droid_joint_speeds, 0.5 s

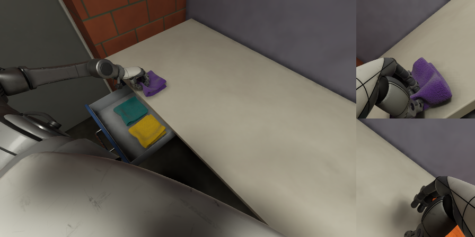R joints 61 128 -92 117 -105 27 -135, 373 -590 1003, 0 0 -100, 91 -41 0, 46, tips 14 20 134, 25 82 135, 6 82 135, -11 82 131. L joints 9 79 -34 94 -82 21 153, 549 437 851, 16 -7 -98, -90 40 -18, 9, tips 17 -43 132, 24 -68 135, 6 -69 135, -12 -66 132. Torso joints 746. Base. Head 25 58. Camera 115 29 1430, 48 22 -85, 42 -91 0

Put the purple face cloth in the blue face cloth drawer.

[0.00, 0.00, 0.00, 0.00, 0.00, 0.00, 0.00, 0.56, 0.000, 0.000, 0.000, 0.000, 0.000, 0.000, 0.000, 0.000, 0.000, 0.000, 0.000, 0.000, -0.52, 0.06, 0.31, 0.13, 0.35, -0.15, -0.43, 1.00, 0.000, 0.000, 0.000, 0.000, 0.000, 0.000, 0.000, 0.000, 0.000, 0.000, 0.000, 0.000, 0.000, 0.000, 0.000, 0.000, 0.00, 0.00]
